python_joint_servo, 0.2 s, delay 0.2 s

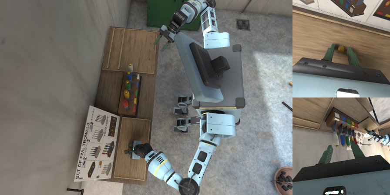R joints 98 88 -48 140 104 -57 7, 393 -242 308, 51 57 -65, -75 66 0, 56. L joints 108 75 -106 112 -125 49 52, 516 408 25, 50 0 -87, 0 -100 0, 40. Torso joints 423. Base. Camera 425 428 1282, 1 -31 -95, -99 -11 2
right.servo_j([1.711, 1.535, -0.831, 2.450, 1.813, -0.994, 0.126])
right.gripper.move(0.056)
left.servo_j([1.891, 1.310, -1.848, 1.958, -2.183, 0.853, 0.913])
left.gripper.move(0.040)
torso.move(0.423)
base.move(0.000, 0.000, 0.000)

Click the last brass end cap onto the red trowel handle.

left.gripper.move(0.000)
